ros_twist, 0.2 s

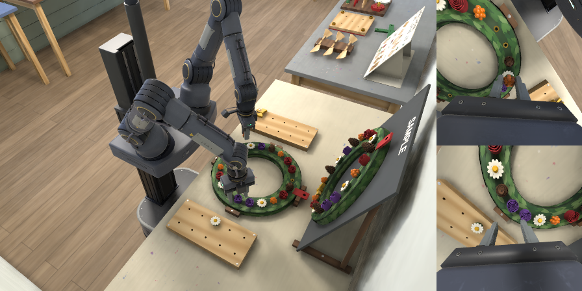R 481 -180 102, 1 0 -100, 62 78 1, 50. L 358 103 118, 0 1 -100, -71 70 1, 26. Base. Camera 825 -769 1105, -39 56 -73, 85 53 -5

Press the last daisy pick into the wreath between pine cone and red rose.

right_twist: {linear: {x: -0.089, y: -0.220, z: -0.005}, angular: {x: 0.00, y: 0.00, z: -0.16}}
right_gripper: {position: 0.050}
left_twist: {linear: {x: -0.083, y: -0.145, z: -0.008}, angular: {x: 0.00, y: 0.00, z: 0.00}}
left_gripper: {position: 0.015}
cmd_vel: {linear: {x: 0.000, y: 0.000}, angular: {z: 0.00}}
